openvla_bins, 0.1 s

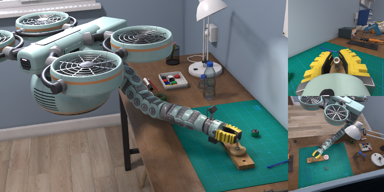R 342 152 1594, 77 30 -57, -64 28 -72, 16. Camera 1694, -5 -90 -44

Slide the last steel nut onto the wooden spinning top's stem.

128 128 128 128 128 128 38
